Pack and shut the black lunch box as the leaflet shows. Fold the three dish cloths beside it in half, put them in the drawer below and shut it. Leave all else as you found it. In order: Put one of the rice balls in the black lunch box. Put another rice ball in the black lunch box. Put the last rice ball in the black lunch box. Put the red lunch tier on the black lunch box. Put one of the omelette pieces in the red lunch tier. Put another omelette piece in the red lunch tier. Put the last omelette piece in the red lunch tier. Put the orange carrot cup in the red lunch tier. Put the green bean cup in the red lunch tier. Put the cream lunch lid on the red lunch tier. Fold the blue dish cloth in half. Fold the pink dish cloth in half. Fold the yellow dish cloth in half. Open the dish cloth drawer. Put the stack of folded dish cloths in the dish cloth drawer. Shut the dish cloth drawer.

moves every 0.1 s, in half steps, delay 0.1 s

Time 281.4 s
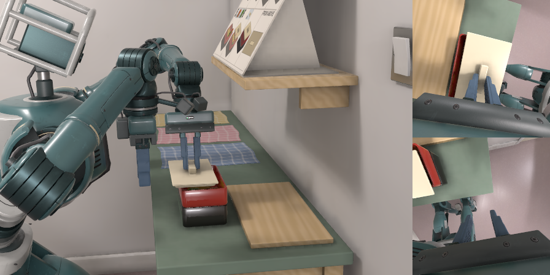C515 R469587493500600499517499402040e438567434 L490598548503597474401499487015e465541633

L515502503e498498500
L517502503
L515502501
L511502502
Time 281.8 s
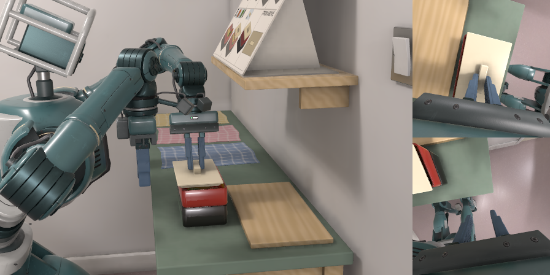C515 R469587493500600499517499402040e438567434 L493598548503597474401500487015e465541633

L507500503498498498500
L504500501
L502500500500500500500
hold
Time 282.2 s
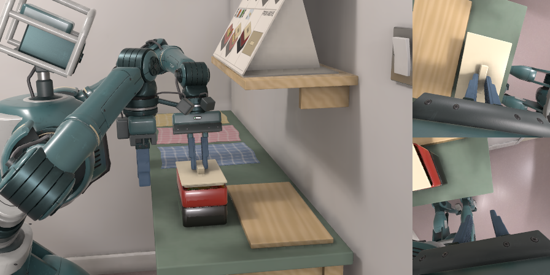C515 R469587493500600499517499402040e438567434 L495598549504596473401501486015e465541633

hold
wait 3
L500502500
L500506500
L500508500
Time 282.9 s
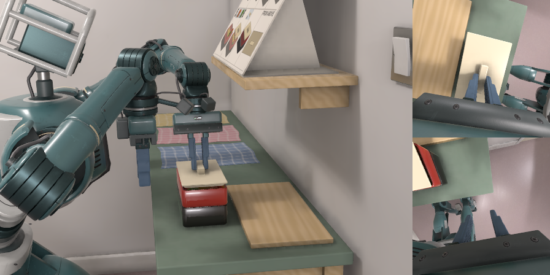C515 R469587493500600499517499402040e438567434 L495598548504596474401500487015e465542633

L498508500
L498508500
L500508500
L502508500
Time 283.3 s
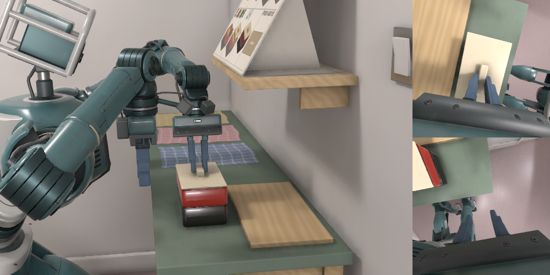C515 R469587493500600499517499402040e438567434 L494600548504596474401500487015e466542633

L500506500
L500506500
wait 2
L500510500
L500512500
L500514500
L500516500
L500518502
L500520502
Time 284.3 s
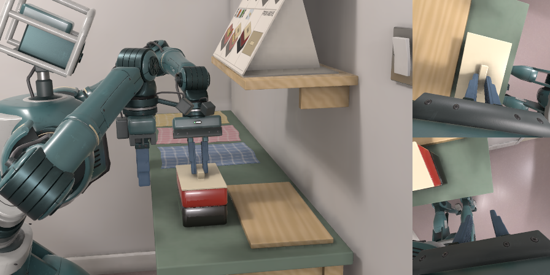C515 R469587493500600499517499402040e438567434 L495601548504596473401501487015e466542633

L500522500
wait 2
L500520500
L500516502
L500512502
L500508502
L500504500
L500500500
L500496500
hold
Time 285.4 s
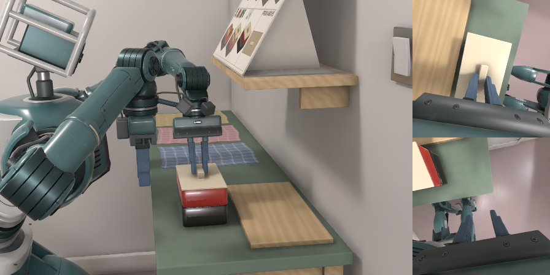C515 R469587493500600499517499402040e438567434 L495601548504596473401500487015e466543633

L500496500
hold
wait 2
L500502500
L500504500
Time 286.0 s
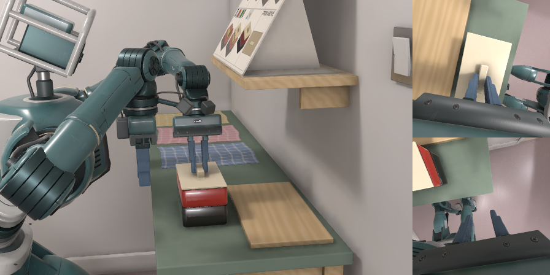C515 R469587493500600499517499402040e438567434 L495600548504596474401500487015e466542633

L500504500
L500504500
hold
hold
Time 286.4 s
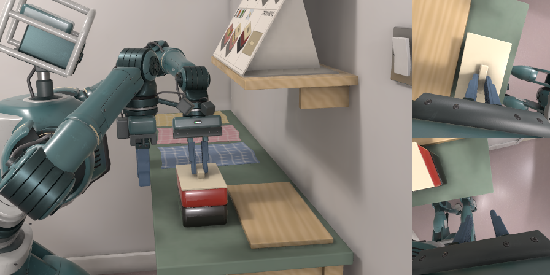C515 R469587493500600499517499402040e438567434 L495601548504596473401500487015e466543633

hold
L500502502500500500525
L500500502
L500500500
hold
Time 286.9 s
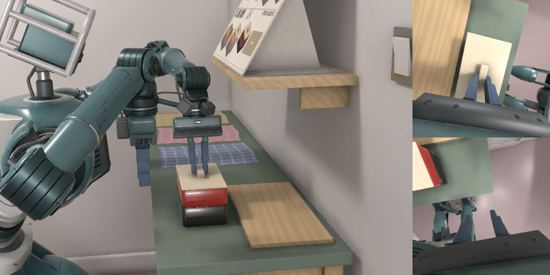C515 R469587493500600499517499402040e438567434 L495601549504596473401500487015e466543634

hold
hold
hold
hold
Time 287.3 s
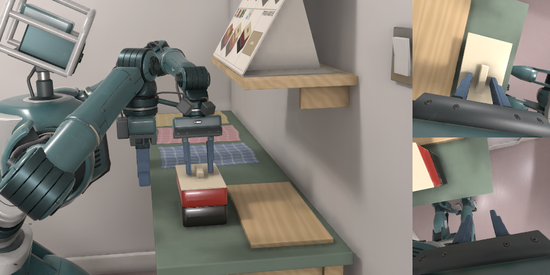C515 R469587493500600499517499402040e438567434 L495601549504596473401500487040e466543633

R503500504502496500500 L500498500
R506500507502488500500 L500494500
R511500512500478500500 L500490500
R513500516500472498503e516488507 L500486502
R516500519502468498500e520492508 L500486502
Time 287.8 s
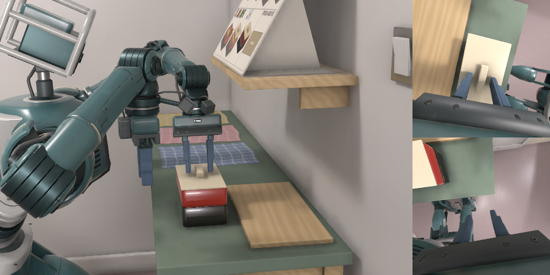C515 R470587494500600500526500403040e439565434 L494599548504596473401500487040e466542633

R517502521502466498500e518488508 L500486500
R519502523502464498500e516484509 L500486500
R519500523502464498500 L500484502
R519500521502464500500 L501488504502500500500
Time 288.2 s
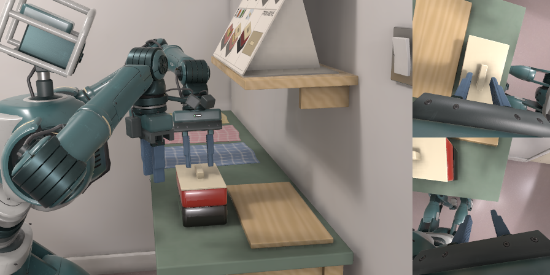C515 R474587499501600501549500413043e443562436 L495596549504596473401500487040e465541633

R519500523502464498500 L499488504
R521502522502464498500 L497490507504500501500
R521502520502464498503 L498490511506500501503
R521500520502464498500 L497492515506500501500
